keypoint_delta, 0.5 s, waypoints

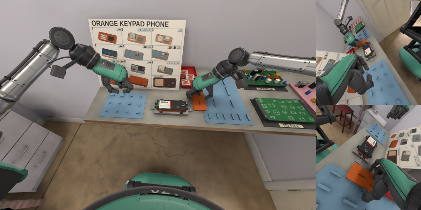R 189 421 349, 8 100 -1, -100 8 5, 39, tips 15 10 114, 15 84 116, 6 43 74, -10 40 66, -21 39 59. L -146 330 305, 0 100 1, -100 0 1, 5, tips 18 -33 107, 18 -62 108, 6 -43 74, -10 -40 66, -21 -39 59. Base. Head 5 46. Camera 430, -1 80 60, 100 1 0

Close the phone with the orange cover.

R500504500505500500496501501t500500500m500500500r500499500l500500500 L499500500497500500506500500t500501500i500500500m500500500r500501499l499500500 B500500500
